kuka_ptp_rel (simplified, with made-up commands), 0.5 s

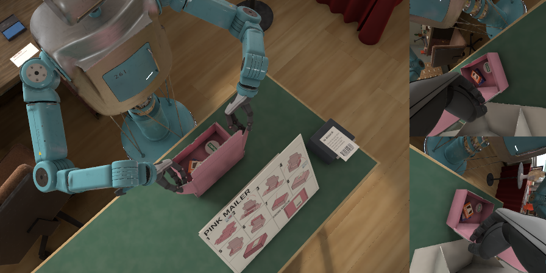R joints 68 36 -47 97 80 -81 -99, 564 -137 992, 69 14 -71, -56 73 -39, 5, tips 14 31 124, 21 48 124, 4 54 124. L joints 66 36 -45 97 79 -83 -102, 567 143 992, 69 -16 -71, 58 71 41, 4, tips 16 -34 123, 21 -52 124, 5 -56 124. Torso joints 288. Base. Camera 838 -170 1949, -33 19 -92, 67 74 -9

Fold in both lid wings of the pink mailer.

R: PTP_REL {A1 -4.44, A2 0.19, A3 3.47, A4 3.83, A5 -2.00, A6 5.47, A7 20.52}
R: GRIP(0.0)
R: SET_thumb({thumb_x 1.1, thumb_y 1.0, thumb_z -0.4})
R: SET_index({index_x -0.1, index_y -1.1, index_z -0.2})
R: SET_middle({middle_x -0.1, middle_y -2.0, middle_z 0.8})
L: PTP_REL {A1 -4.03, A2 -0.21, A3 3.40, A4 3.57, A5 -1.64, A6 4.74, A7 21.28}
L: GRIP(0.0)
L: SET_thumb({thumb_x 0.4, thumb_y -0.2, thumb_z -0.3})
L: SET_middle({middle_x -0.1, middle_y 2.6, middle_z -0.1})
